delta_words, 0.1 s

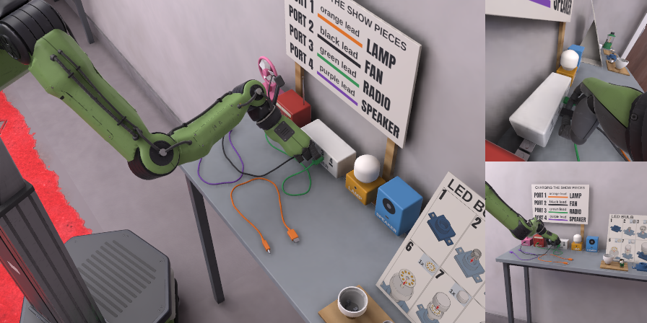R 74 1099 1015, 34 91 22, 57 -1 -82, 6, tips 16 32 106, 18 61 109, 6 45 63, -10 44 56. Base. Camera 1127, -6 74 67, 100 8 0

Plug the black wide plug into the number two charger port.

R left 10 down 3 near 7 tipaway 1 cw 1 tipright 1 open 5t500497501i500502500m500500500r500500500 B500500500
